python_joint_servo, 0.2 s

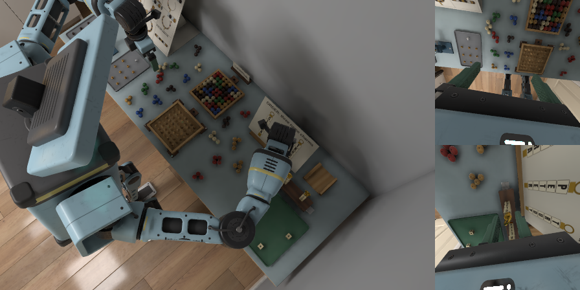R joints 88 44 -77 78 78 -89 -68, 552 -321 138, 0 0 -100, 98 18 0, 33. L joints 107 47 -79 122 98 -100 75, 382 193 292, 0 0 -100, 0 -100 0, 110. Torso joints 487. Base. Camera 215 -527 1310, 17 29 -94, 82 -57 -3
right.servo_j([1.530, 0.770, -1.339, 1.365, 1.360, -1.552, -1.179])
right.gripper.move(0.033)
left.servo_j([1.862, 0.828, -1.375, 2.126, 1.708, -1.746, 1.314])
left.gripper.move(0.110)
torso.move(0.487)
base.move(0.000, 0.000, 0.000)

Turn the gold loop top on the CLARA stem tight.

right.servo_j([1.551, 0.777, -1.374, 1.367, 1.379, -1.531, -1.679])
left.servo_j([1.861, 0.827, -1.375, 2.126, 1.707, -1.745, 1.314])
